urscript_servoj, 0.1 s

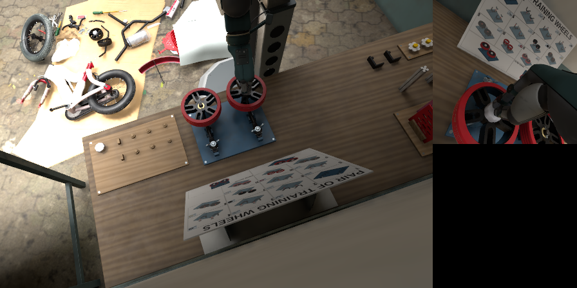R joints -76 46 135 -38 4, 145 407 132, -4 1 -100, 30 95 0, 0, tips 14 40 124, 23 48 125, 6 51 124. Torso joints 820. Base. Camera 328 808 825, -5 -35 -94, -94 33 -7
servoj([-1.3236, 0.7951, 2.3605, -0.6618, 0.0733])
rq_move(255)
set_thumb([0.014, 0.040, 0.124])
set_index([0.023, 0.048, 0.125])
set_middle([0.006, 0.051, 0.124])
set_torso([0.820])
set_base([0.000, 0.000, 0.0000])

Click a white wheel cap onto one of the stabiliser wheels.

servoj([-1.3244, 0.8089, 2.3496, -0.6629, 0.0737])
set_thumb([0.015, 0.051, 0.120])
set_index([0.023, 0.047, 0.124])
set_middle([0.006, 0.048, 0.123])
